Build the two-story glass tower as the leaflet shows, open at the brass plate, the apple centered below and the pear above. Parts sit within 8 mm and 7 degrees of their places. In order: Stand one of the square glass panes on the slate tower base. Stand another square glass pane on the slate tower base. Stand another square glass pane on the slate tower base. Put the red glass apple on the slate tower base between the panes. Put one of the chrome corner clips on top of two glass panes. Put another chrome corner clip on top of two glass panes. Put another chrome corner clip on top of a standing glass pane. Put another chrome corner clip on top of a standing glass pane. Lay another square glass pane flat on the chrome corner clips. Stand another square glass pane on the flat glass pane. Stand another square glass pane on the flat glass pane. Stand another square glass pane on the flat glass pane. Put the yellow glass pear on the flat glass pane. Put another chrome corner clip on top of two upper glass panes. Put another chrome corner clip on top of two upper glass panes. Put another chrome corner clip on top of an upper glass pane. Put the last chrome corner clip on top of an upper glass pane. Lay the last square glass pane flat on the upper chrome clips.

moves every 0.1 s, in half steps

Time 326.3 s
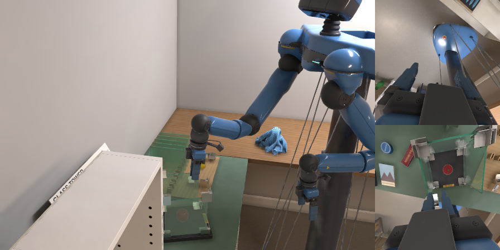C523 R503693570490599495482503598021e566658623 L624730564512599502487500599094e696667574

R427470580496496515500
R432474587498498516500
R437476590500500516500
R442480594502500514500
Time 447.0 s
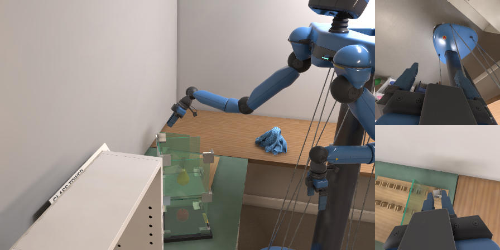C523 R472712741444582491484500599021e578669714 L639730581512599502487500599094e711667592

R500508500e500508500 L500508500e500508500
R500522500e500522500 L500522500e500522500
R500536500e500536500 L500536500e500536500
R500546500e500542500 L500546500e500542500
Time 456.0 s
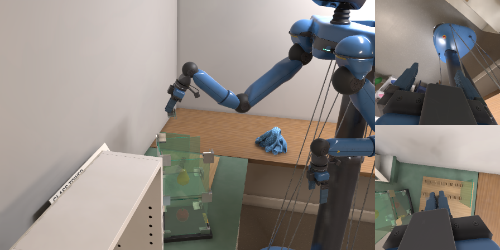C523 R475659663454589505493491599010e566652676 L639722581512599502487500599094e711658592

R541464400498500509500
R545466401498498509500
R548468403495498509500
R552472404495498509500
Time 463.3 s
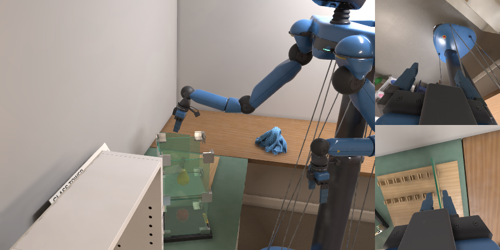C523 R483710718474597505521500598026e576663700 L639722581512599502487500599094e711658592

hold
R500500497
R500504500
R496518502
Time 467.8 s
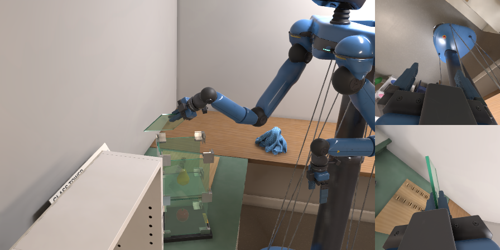C523 R479663648426560529468430563009e585666664 L639722581512599502487500599094e711658592

R534450405511476521500
R538452406511474521500
R541454405510474523500
R544454405509474525500
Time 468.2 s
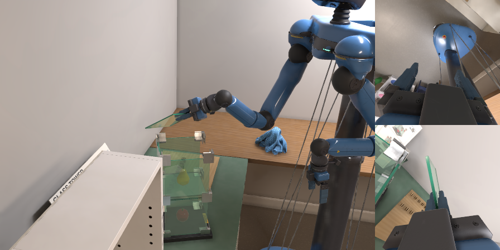C523 R487653626412545517469420551009e592668658 L639722581512599502487500599094e711658592

R547456407509472525500
R548458406509470525500
R551464405510470526500
R554470405512468527500
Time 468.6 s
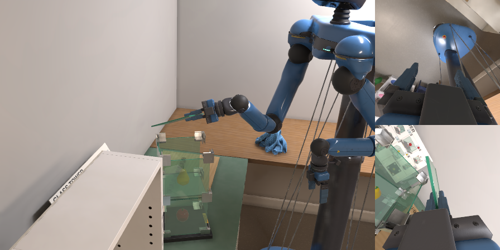C523 R497644605404527499475411538009e601670654 L639722581512599502487500599094e711658592

R554476405515464530500
R549488409517464531500
R535506423519466528500
R517526440523468526500
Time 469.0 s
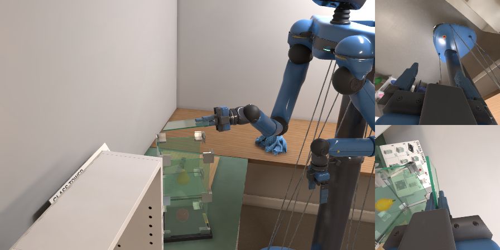C523 R507642585404508475487403520009e607674656 L639722581512599502487500599094e711658592

R493548464524474524500
R475564486525480520500
R478564498519488512500
R488554503509494507500
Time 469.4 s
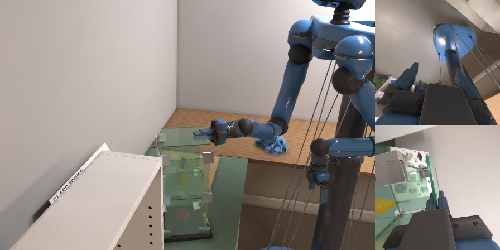C523 R504655579408501460499400501009e609676661 L639722581512599502487500599094e711658592

R495528503
hold
hold
hold
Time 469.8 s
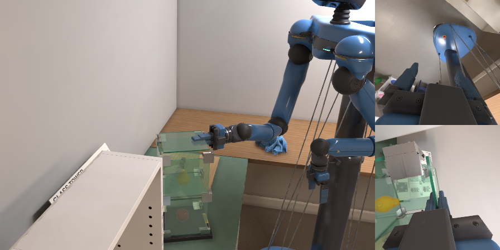C523 R503658579409500459500400500009e609676662 L639722581512599502487500599094e711658592

hold
hold
R500496503
R500496503
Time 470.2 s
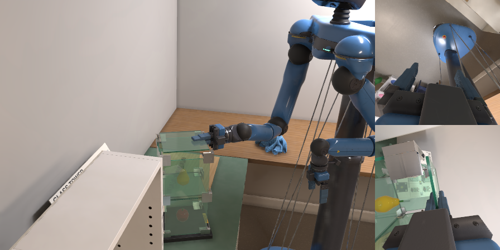C523 R503658580409500459500400500009e609676662 L639722581512599502487500599094e711658592

hold
hold
hold
R502498501500502503500
R503500500501502506500
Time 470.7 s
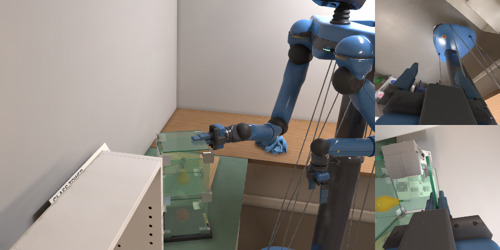C523 R503658580408500460500400500009e609676662 L639722581512599502487500599094e711658592

R503504500
R503508500
R502508501
R502508501
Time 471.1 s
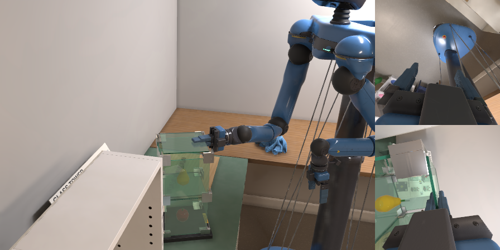C523 R504660580408499460501400499009e609676662 L639722581512599502487500599094e711658592

R502508501
R502508501
R502508501
R502508501
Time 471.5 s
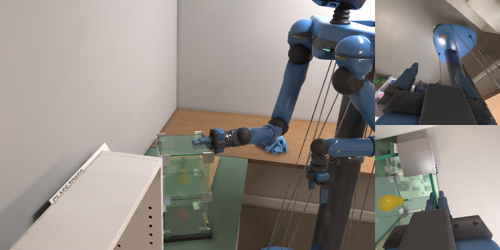C523 R504663580408499460501400500009e610677662 L639722581512599502487500599094e711658592

R500506500
R500506500
hold
R502502501
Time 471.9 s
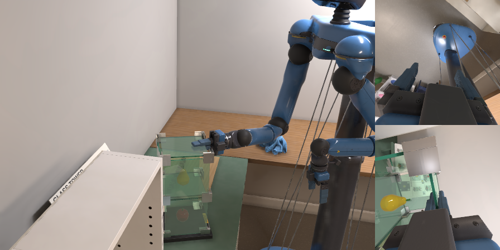C523 R504665580408499460501400500009e610677662 L639722581512599502487500599094e711658592

hold
hold
R502500501500500500518
R502498501
hold
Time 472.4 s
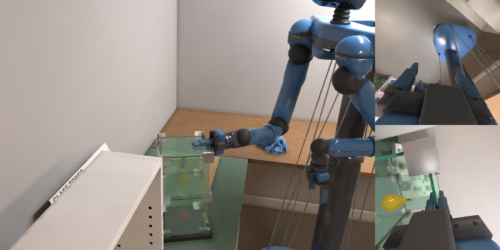C523 R504665580408500460500400500009e610677662 L639722581512599502487500599094e711658592

hold
hold
hold
hold
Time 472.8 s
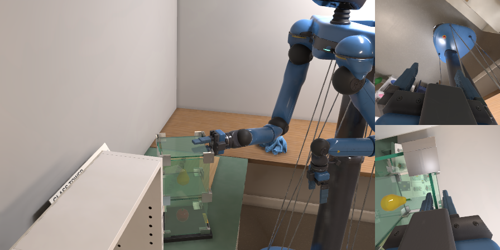C523 R504665580408499460501400500027e610677662 L639722581512599502487500599094e711658592

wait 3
R500500500
hold
hold
R524500509
R548500520
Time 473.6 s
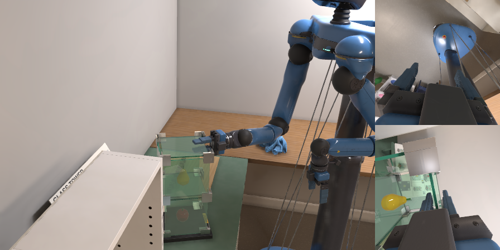C523 R506665580408499460501400500027e611678663 L639722581512599502487500599094e711658592

R563500529
R572500534
R578500536
R577500535
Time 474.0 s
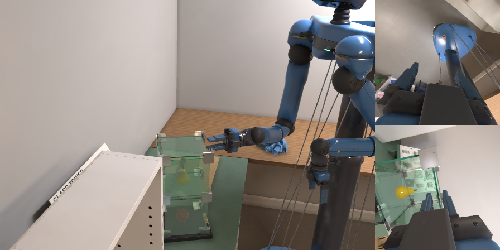C523 R522665587408499460501400500027e622682673 L639722581512599502487500599094e711658592

R563500529
R547500521
R524500511
R506500502
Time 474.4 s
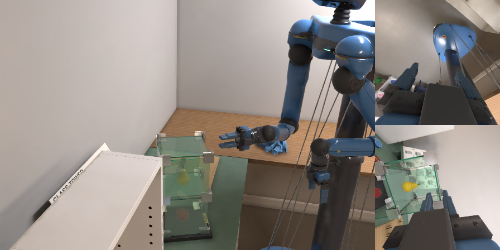C523 R532665592408499460501400500027e628683681 L639722581512599502487500599094e711658592

hold
hold
hold
hold
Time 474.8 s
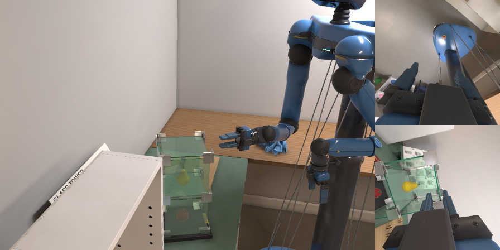C523 R532665592408499460501400500027e628683681 L639722581512599502487500599094e711658592

hold
hold
hold
hold
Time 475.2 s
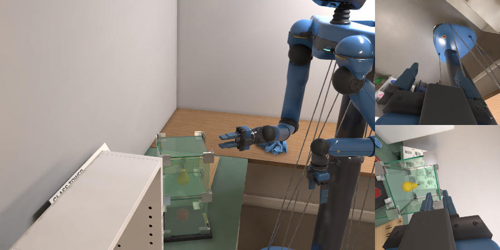C523 R532665592408499460501400500027e628683681 L639722581512599502487500599094e711658592

hold
hold
hold
hold
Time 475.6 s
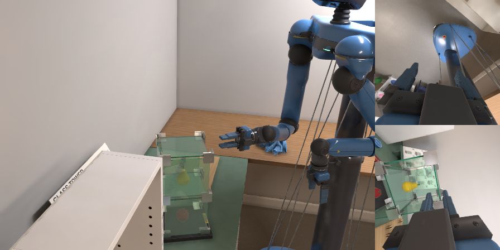C523 R532665592408499460501400500027e628683681 L639722581512599502487500599094e711658592

done
